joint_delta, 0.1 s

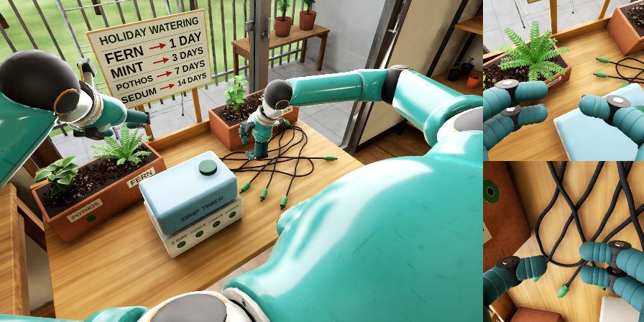R joints 76 57 -60 111 62 -74 -105, 527 -127 63, 35 17 -92, -93 11 -34, 27, tips 0 -23 130, 12 21 131, -12 21 130. L joints 72 74 -21 128 77 -85 131, 496 191 305, 61 -29 -74, -43 -90 0, 26, tips 0 22 129, 12 -21 130, -12 -21 130. Torso joints 446. Base. Camera 6 221 616, 61 -38 -70, -55 -83 -2

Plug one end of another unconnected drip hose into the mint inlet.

R573411465399607437342501t500500501i500500500m500500500 L499500501500500501500499t500500500i500500500m500500500 B500500500
